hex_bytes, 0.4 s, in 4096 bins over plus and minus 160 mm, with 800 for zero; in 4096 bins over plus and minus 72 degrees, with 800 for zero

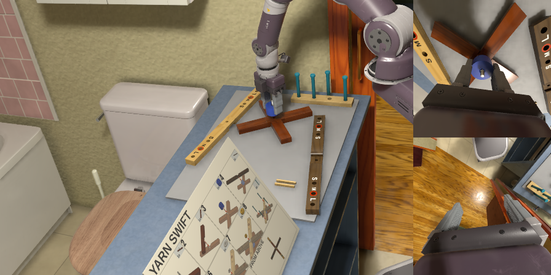R 589 767 1627, 0 100 0, -96 0 -30, 94. L 52 1008 1575, 1 100 0, 59 -1 -81, 44. Base. Camera 1078, -9 57 82, 99 16 0

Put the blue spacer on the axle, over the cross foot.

8008008008008008000007F88038F8800800800A43800800800
